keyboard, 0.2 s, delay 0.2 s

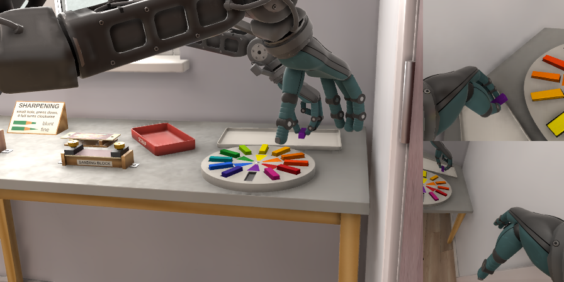R 138 212 728, 0 100 0, 85 0 53, 96, tips 15 -12 123, 21 106 124, 4 106 125, -13 107 122. L 217 374 1286, 0 100 1, -93 0 37, 11, tips 16 -33 124, 23 -60 125, 7 -59 126, -10 -41 60. Base. Camera 428, -1 30 96, 100 4 0

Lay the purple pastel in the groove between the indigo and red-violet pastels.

L> a32 s48 q1 x11
